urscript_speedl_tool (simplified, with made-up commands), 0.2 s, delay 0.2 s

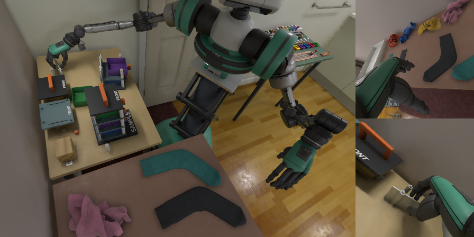R -522 749 815, -21 97 -14, -80 -26 -54, 22, tips 15 28 125, 24 66 125, 7 64 126, -10 40 66, -21 40 59. L 449 554 234, 0 100 0, 59 0 81, 96, tips 15 12 123, 21 -106 124, 4 -106 126, -13 -107 122, -28 -104 102. Base. Camera 1599, 15 80 58, 98 -18 0

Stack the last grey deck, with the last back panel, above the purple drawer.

right: speedl(in_tool([0.000, -0.003, 0.009, 0.00, 0.00, 0.00]), a=5)
right: rq_move(239)
right: set_thumb([0.000, 0.016, 0.000])
right: set_index([0.000, -0.016, 0.000])
right: set_middle([0.000, -0.020, 0.000])
right: set_ring([0.000, 0.000, 0.000])
right: set_little([0.000, 0.000, 0.000])
left: speedl(in_tool([0.000, 0.000, 0.000, 0.00, 0.00, 0.00]), a=5)
left: rq_move(0)
left: set_thumb([0.000, 0.000, 0.000])
left: set_index([0.000, 0.000, 0.000])
left: set_middle([0.000, 0.000, 0.000])
left: set_ring([0.000, 0.000, 0.000])
left: set_little([0.000, 0.000, 0.000])
set_base([0.000, 0.000, 0.00])
